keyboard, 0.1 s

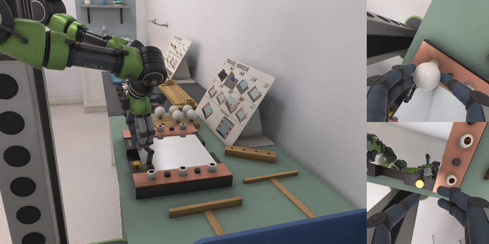R -115 373 784, 1 100 0, 58 0 -81, 31, tips 0 -24 145, 12 23 146, -12 23 146. L -161 405 1048, -20 97 -16, 72 25 64, 37, tips 0 27 145, 12 -28 147, -12 -27 146. Base. Camera 505, 1 37 93, 100 -3 0

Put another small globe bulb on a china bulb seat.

R> x1 L> d1 s1 e6 x15
